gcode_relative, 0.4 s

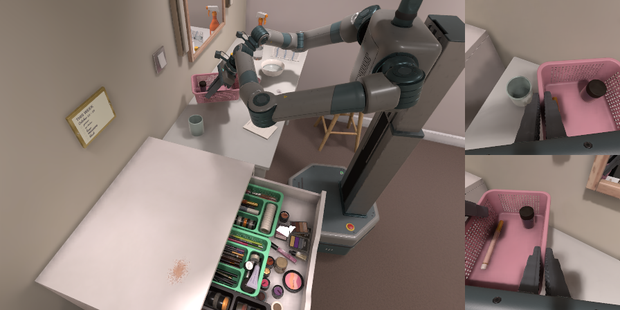R 715 -200 186, 66 30 -69, 29 -95 -13, 9. L 760 -20 184, 62 9 -78, 29 -95 13, 9. Camera 493 1017 949, 9 -66 -75, -99 -14 0

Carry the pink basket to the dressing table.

T1 G91 G1 X-0.5 Y-20.2 Z-54.6 A0.0 B-0.1 C-1.3 S8.4
T2 G91 G1 X3.9 Y-22.4 Z-54.6 A-0.1 B0.1 C-1.2 S7.7
